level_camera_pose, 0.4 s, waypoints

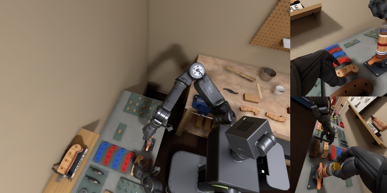R 22 938 279, 4 100 2, -80 4 -60, 19, tips 11 25 105, 20 56 106, 5 57 105, -8 35 48, -18 34 43. L -35 1039 127, 10 92 39, 93 5 -37, 24, tips 13 -14 104, 13 -64 106, 6 -36 62, -8 -34 55, -18 -33 50. Base. Camera 1122, -1 86 51, 100 1 0
R505734320504600502420504440019t500500500i500500500m500500500r500500500l500500500 L491760282510592539593505463024t500500500i500500500m500500500r500500500l500500500 B500500500

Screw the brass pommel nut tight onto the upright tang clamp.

R505734319502600500409502541004t504524491i498489497m500489496r499501499 Lr500500499
